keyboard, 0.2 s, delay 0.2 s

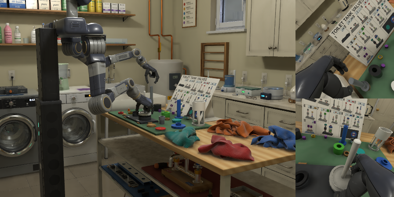R -19 383 1978, -6 91 41, 99 0 13, 51, tips 15 3 124, 15 92 125, 6 45 63, -10 42 56, -22 42 51. L 27 236 2409, 0 100 0, -99 0 -13, 40, tips 15 -20 124, 23 -74 125, 6 -74 125, -10 -40 66, -21 -39 59. Base. Camera 451, 0 15 99, 100 0 0

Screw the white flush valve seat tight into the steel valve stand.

R> z7 thumb 0 -8 0 index 0 8 0
